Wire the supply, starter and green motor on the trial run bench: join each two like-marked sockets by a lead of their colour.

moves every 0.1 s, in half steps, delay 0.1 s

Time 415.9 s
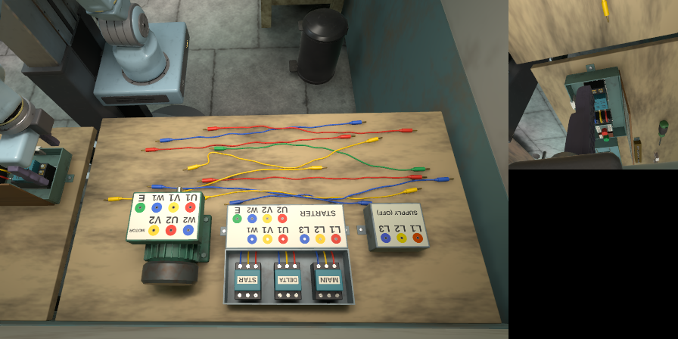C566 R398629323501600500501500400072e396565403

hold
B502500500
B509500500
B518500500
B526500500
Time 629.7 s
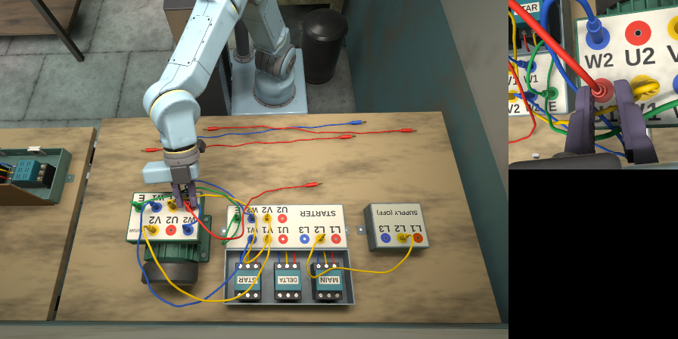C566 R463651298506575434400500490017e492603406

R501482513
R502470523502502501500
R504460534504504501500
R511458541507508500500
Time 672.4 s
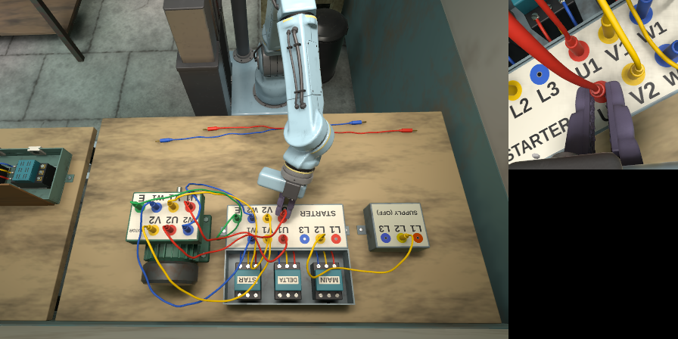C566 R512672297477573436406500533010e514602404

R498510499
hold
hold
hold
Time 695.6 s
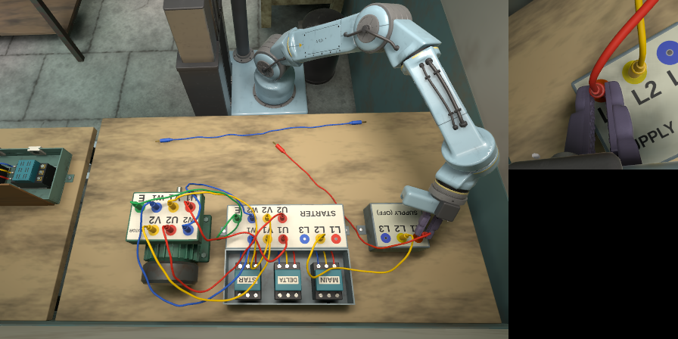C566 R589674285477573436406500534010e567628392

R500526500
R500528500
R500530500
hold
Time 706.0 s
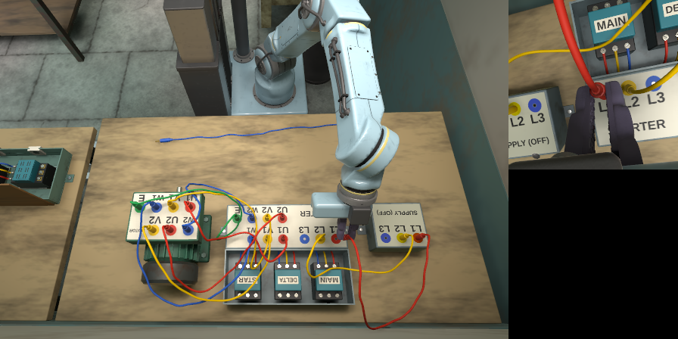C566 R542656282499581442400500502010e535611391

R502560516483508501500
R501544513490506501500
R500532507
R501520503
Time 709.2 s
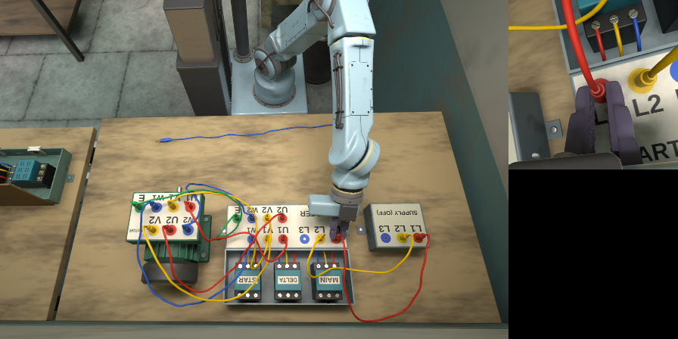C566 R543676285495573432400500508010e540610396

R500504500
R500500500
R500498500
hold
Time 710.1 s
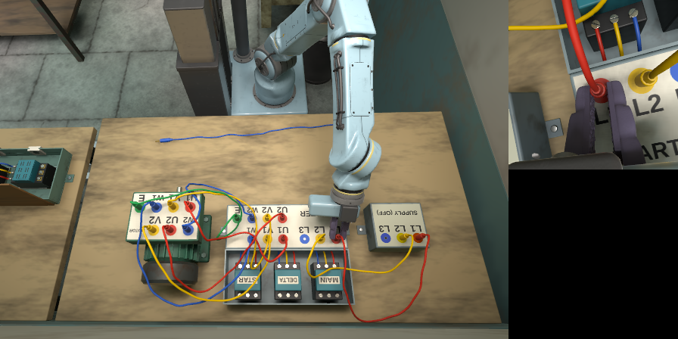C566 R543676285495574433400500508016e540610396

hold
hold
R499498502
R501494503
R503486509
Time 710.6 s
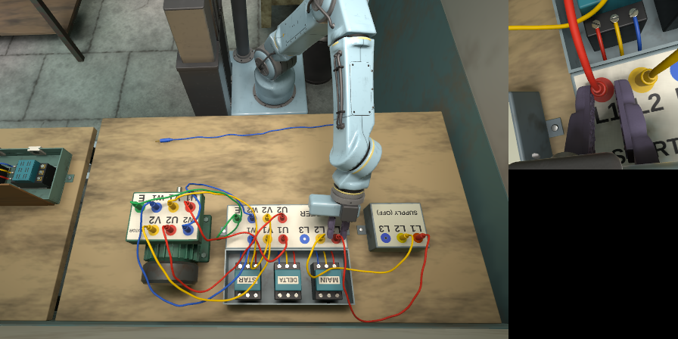C566 R543675285495574433400500508017e540610396

R505478518
R505468529503502499500
R506462538506506499500
R506462545510510499500
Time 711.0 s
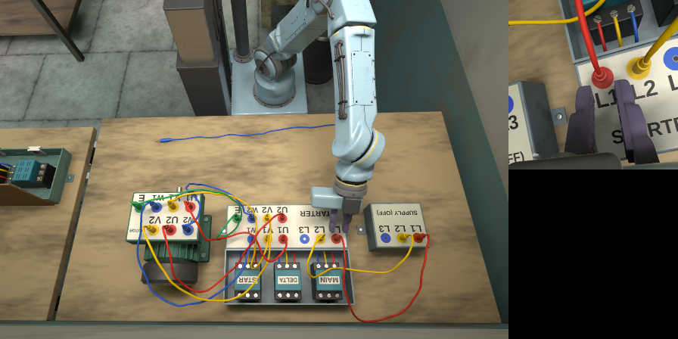C566 R544671289494575434400500508017e540608401

R509466549516516498500
R509474552521520497500
R510482550525524495500
R511488548526526493500
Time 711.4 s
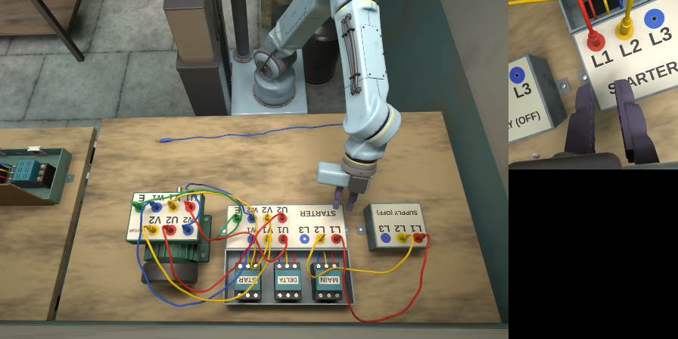C566 R545663300489582443402500519017e540605408

R513494549526524493500
R513498549525524490500
R513500549524524489500
R514502552525526488500
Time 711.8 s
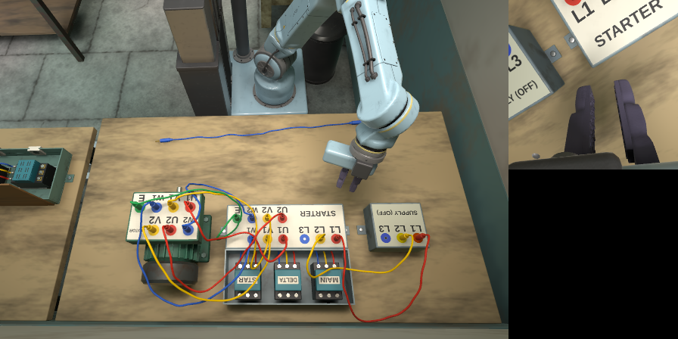C566 R548661311485591462407500537017e542605410

R515502550525526488500
R514504548523524487500
R513508549524524485500
R513510549523524484500
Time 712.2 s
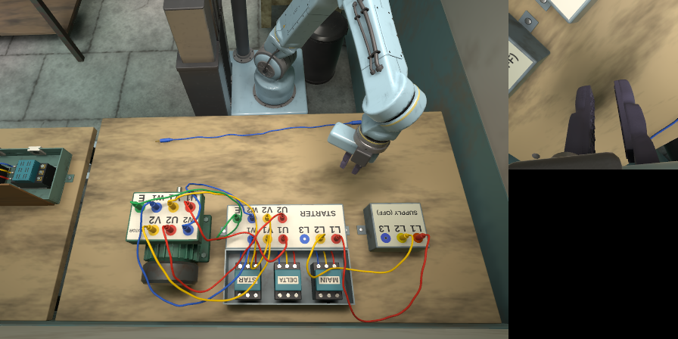C566 R551661322489598482416500554017e542605411

R514510548521524483500
R516508549519524482500
R514510548519524482500
R514512548519524482500
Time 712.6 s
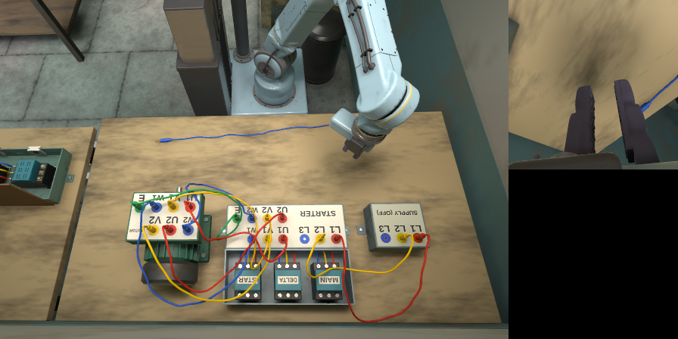C566 R554663333500600499428501569017e539603413

R515514546518524480500
R514514548516524479500
R514516548514524478500
R512516547514526476500
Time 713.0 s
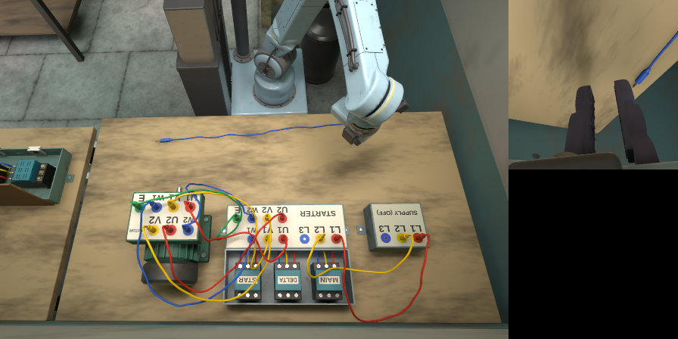C566 R557666343515598511442500581017e535601417

R514518545513524477500
R513520542513524477500
R511522541511524476500
R510524540509524475500
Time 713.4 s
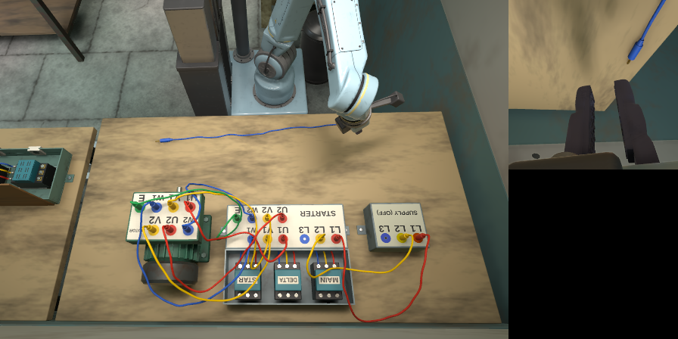C566 R560670353535593516459500591017e528599422

R511524538509524475500
R509526534507524476500
R506524530505524474500
R505522525505524474500
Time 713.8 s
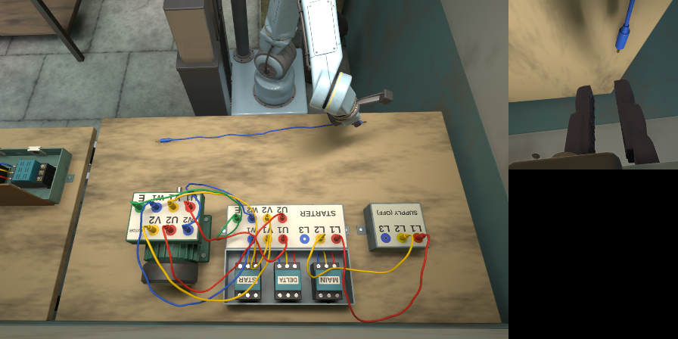C566 R563676362554583513477500597017e520597426

R506522520505522474500
R503520517503520478500
R503518514501516484500
R502512508499510490500
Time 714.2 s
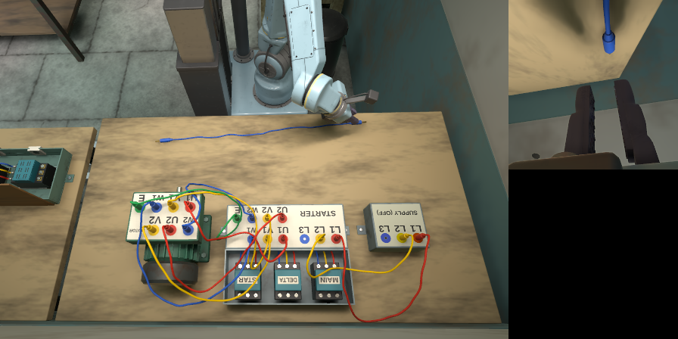C566 R564681366570571505494500600017e515596429

R501508506500506493500
hold
hold
hold
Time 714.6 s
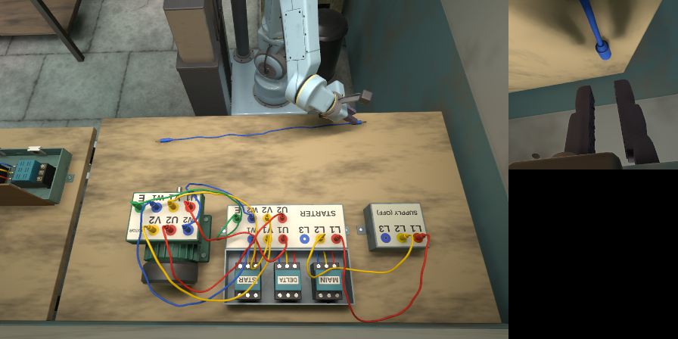C566 R564683368574567501499500600017e514596429

R506508502500498500503
R514518504500496500500
R519526508500494500500
R519530508500492500500
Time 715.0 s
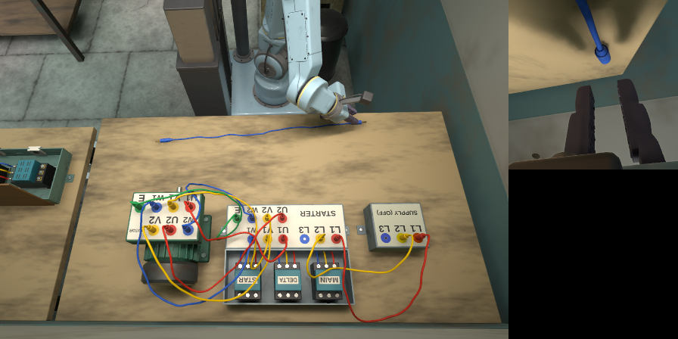C566 R565684368574567502498500600020e517596428

R514528504
R508524503500498500500
R502516501
R500512500
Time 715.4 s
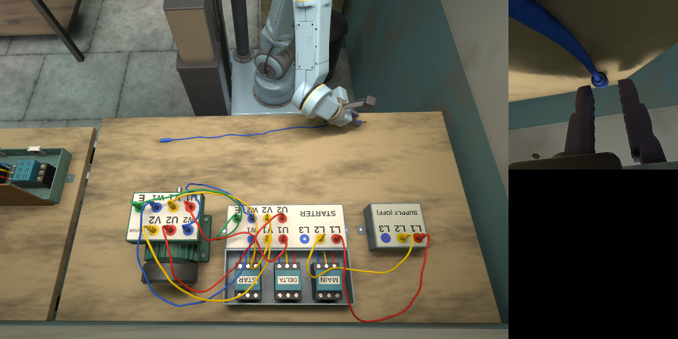C566 R568690369574567504494500600020e524598424

hold
hold
R500502500500500500480
hold
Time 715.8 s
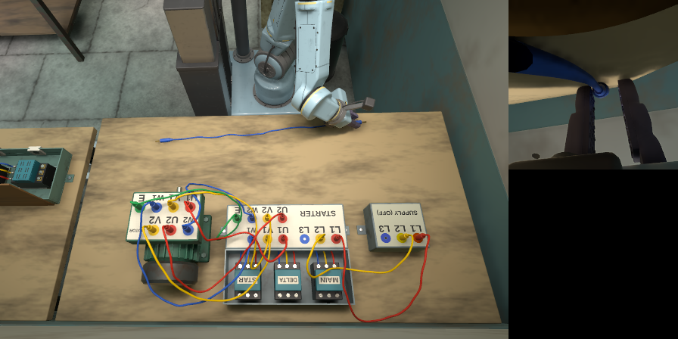C566 R568692369574567505494500600020e525598423

hold
R499502497499500502500
hold
hold
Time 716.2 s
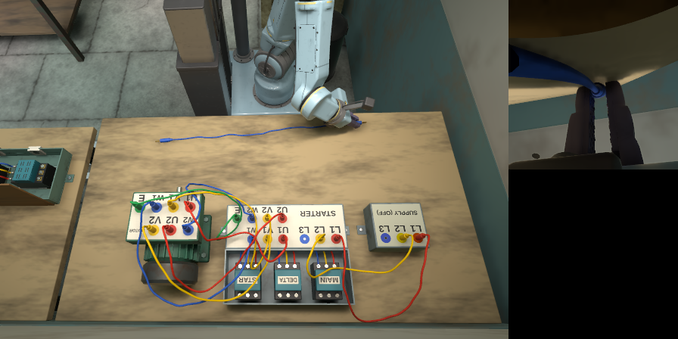C566 R568692370574567505494500600010e525598423

hold
hold
R501496498501498503500
R501488496498496506500
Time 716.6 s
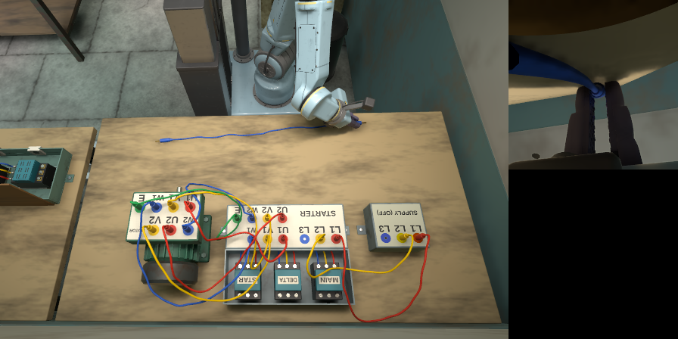C566 R568692369574567505494500600010e525598423

R500472493498490511500
R500460488498486518500
R502450482496482524500
R503444478495478526500
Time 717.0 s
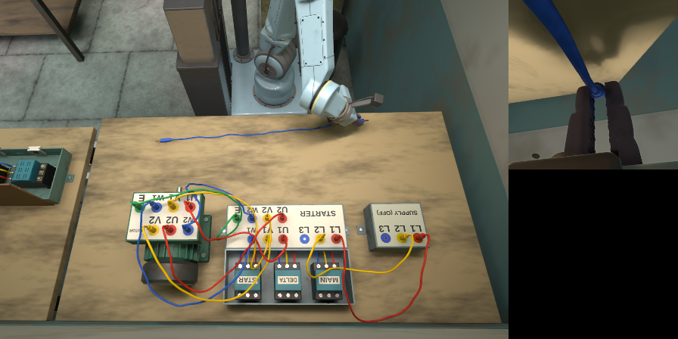C566 R568685367566574510485500599010e522597425

R501440472494476527500
R501442469494476527500
R503444463492476526500
R503450459491478525500
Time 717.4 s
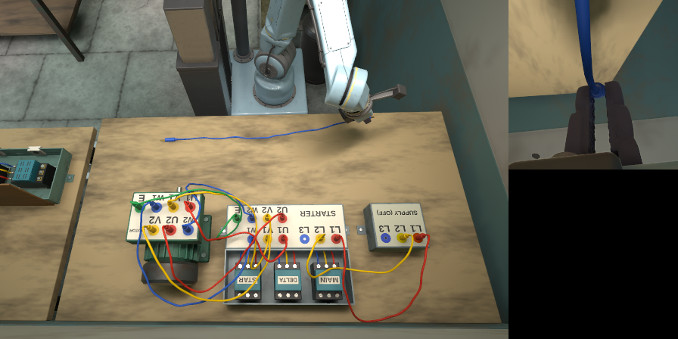C566 R569672361547587516467500595010e523597426

R502452453488476526500
R502456449488476526500
R503464445486478524500
R502468442486478524500
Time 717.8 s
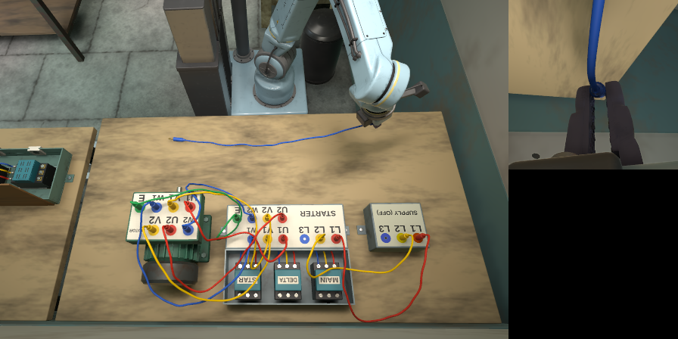C566 R569661351526595515451500587010e532600421

R500472438485476523500
R501478436483476522500
R501480433483476522500
R503484433481476521500
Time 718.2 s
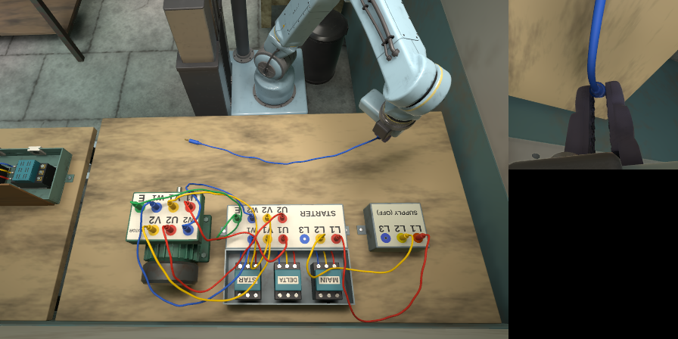C566 R570655337507600506436500577010e542604413

R502488432480476520500
R502488432480476520500
R502490432479476517500
R502490432477478516500
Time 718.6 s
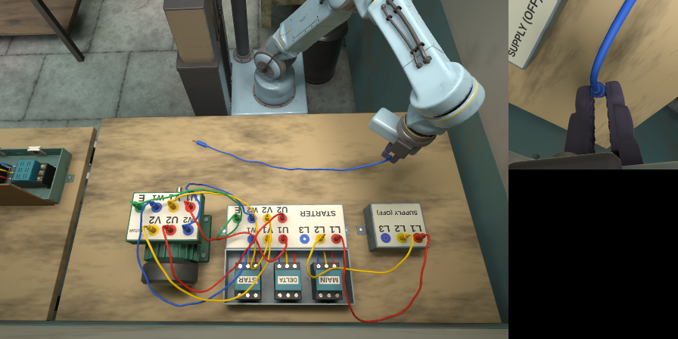C566 R570653322492599491423499564010e549610404

R502490432477478516500
R503492430476476515500
R500492431474476514500
R502494432474476514500
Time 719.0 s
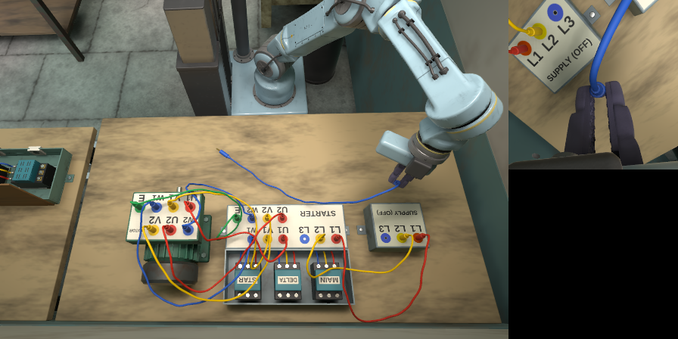C566 R570651306484595472413500549010e553615398

R502500432473476511500
R503510437475476510500
R500524445473476508500
R501540455473478508500
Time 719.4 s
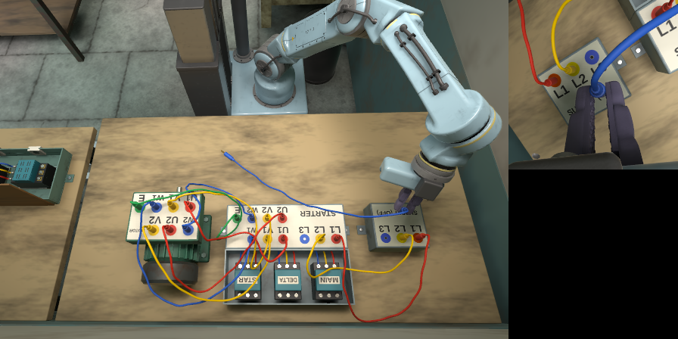C566 R571652292483586452405500532010e555618394

R503552471475480505500
R502558482479482503500
R500554493486488503500
R499546497493494500500
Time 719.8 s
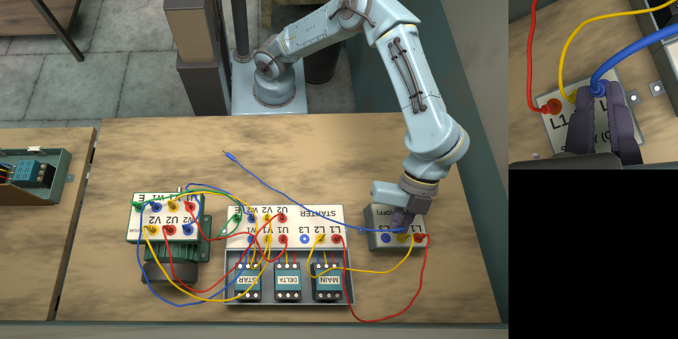C566 R571663286488576436402500519010e556617397

R503536499
R500524500
R499514502500500500500
R499506502
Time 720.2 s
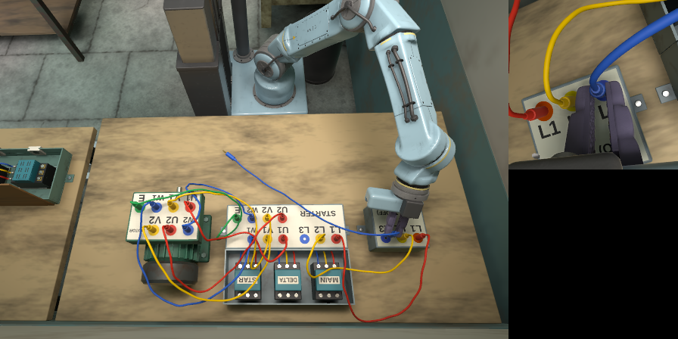C566 R571670285489574434401500517010e557617397

R500502500
hold
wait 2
R500502500
R500504500
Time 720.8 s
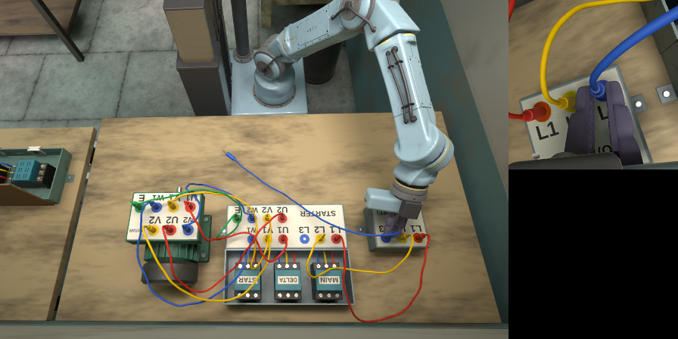C566 R571671285489574434401500517010e557618397

R500506500
R500508500
R500512500
R500512500
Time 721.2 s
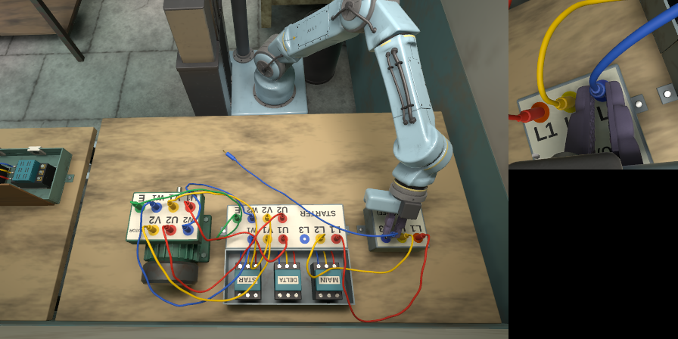C566 R571672285489574434401500517010e557618397

R500510500
R500508500
hold
R500504500
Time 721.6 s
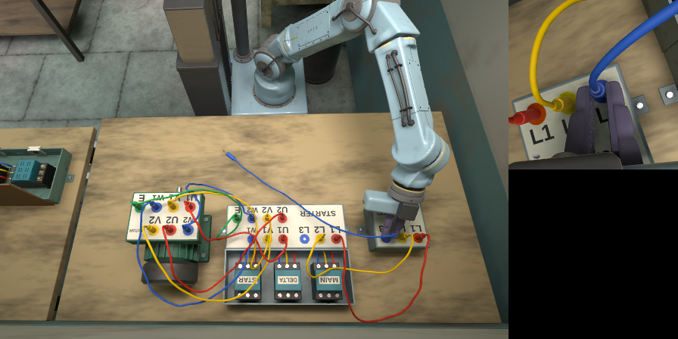C566 R571674285489574433401500517010e558618397

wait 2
R500508500
R500514500
R500522500
R499524502
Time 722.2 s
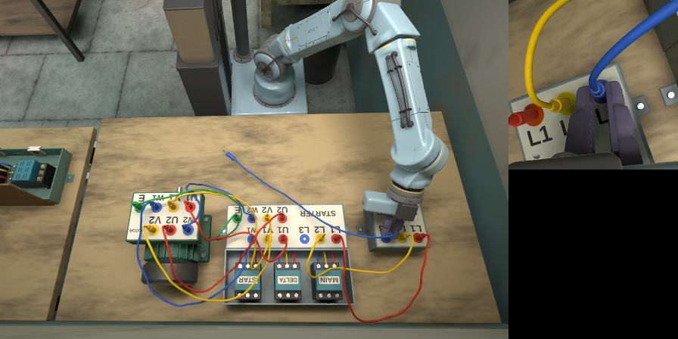C566 R571675285489574433401500517010e558618396

R500526500502500501500
R500526500
R500520500
hold
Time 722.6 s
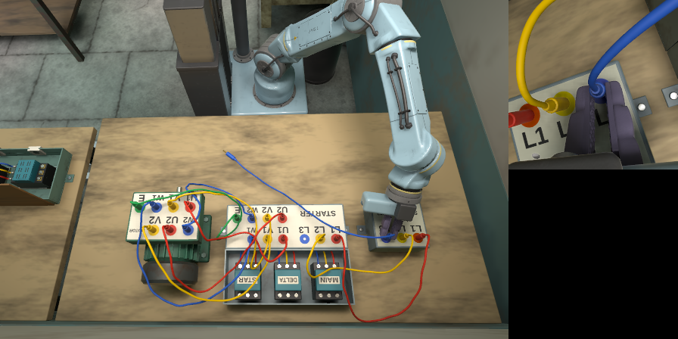C566 R571676285489573432401500516010e559619397

hold
R500514500
R500508500
R500504500
R500498500
hold
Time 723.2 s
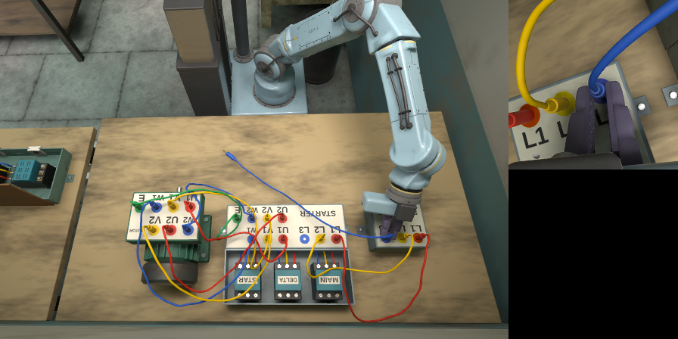C566 R571676285489573433401500517010e559619397

hold
R500498500500500500510
R500498500500500500507
R499498502
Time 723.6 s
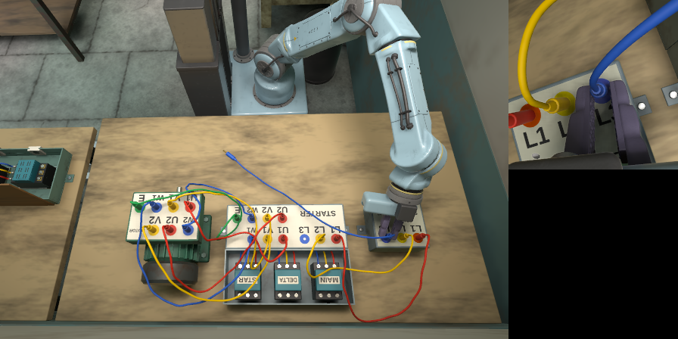C566 R571676285489574434401500517019e559619396

hold
hold
R500498500
R501494503
R503486509
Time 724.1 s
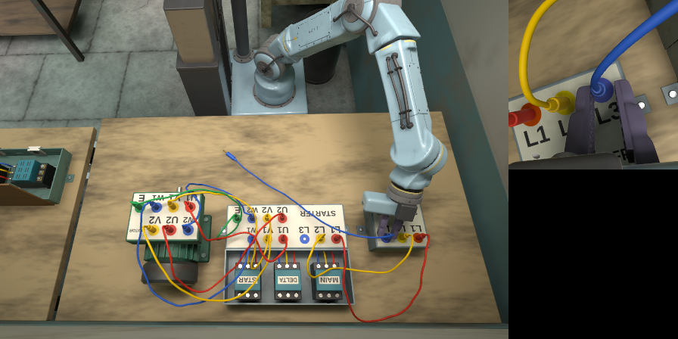C566 R571676285489574434401500517017e559619396

R505478518
R505466529503498499500
R498458539506496499500
R484458549511492498500
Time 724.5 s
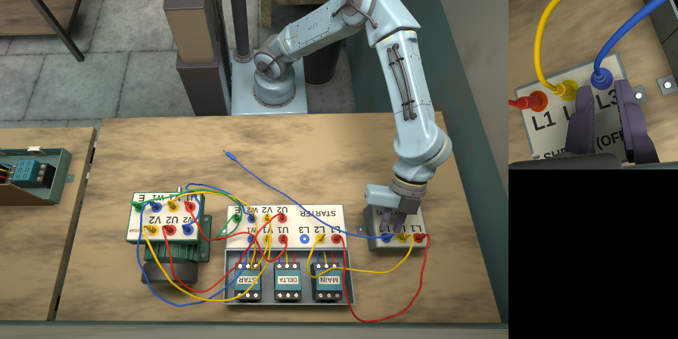C566 R572671289489574434401500516017e557616400

R474466555518488498500
R458474554526486498500
R452482552530482498500
R442490548532480499500
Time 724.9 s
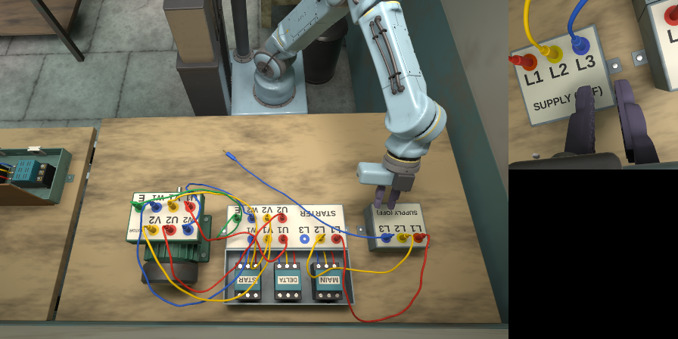C566 R566663301495582443400500508017e546608407

R439494546531480501500
R436500542531480501500
R433502540531480501500
R431504539531480504500
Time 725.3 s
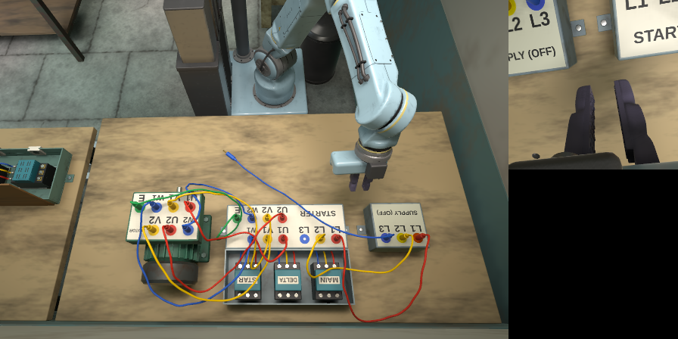C566 R553661311503593463400500493017e534603408

R433506537532480506500
R432508534532480506500
R430508533531480508500
R429510535529480510500
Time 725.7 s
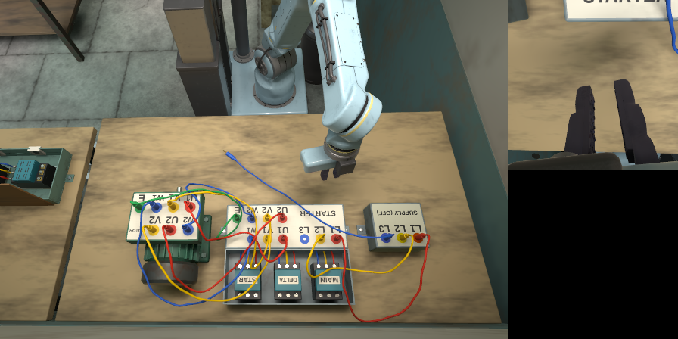C566 R538662319503599486403500478017e528603406

R430512533529480510500
R431512531529480510500
R431512531528480511500
R432514534527480513500
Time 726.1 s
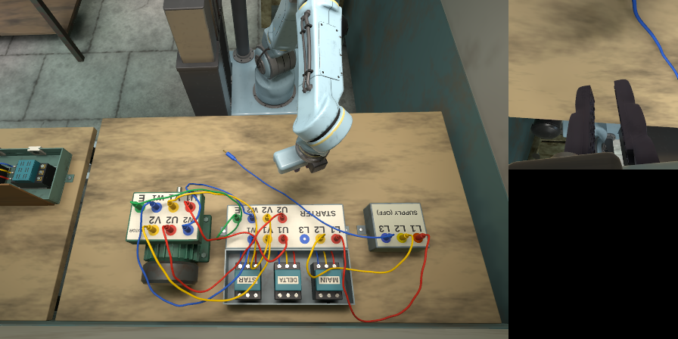C566 R523665326497600509407500463017e525604403

R432516534529480514500
R431518531528480516500
R434520531526480515500
R436524532525480516500
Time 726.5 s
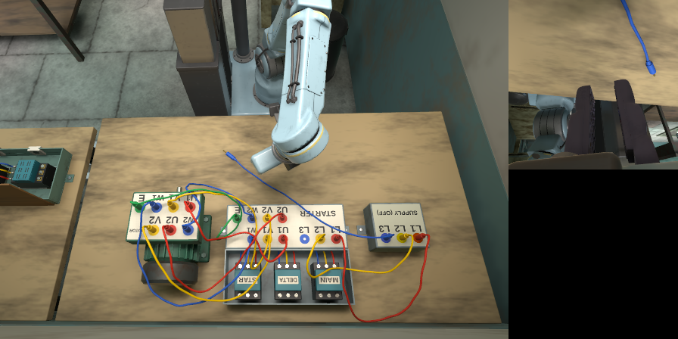C566 R508668333484595527414500449017e523605399

R436526532526480519500
R440528530526480519500
R444530528523480520500
R453530524522480521500
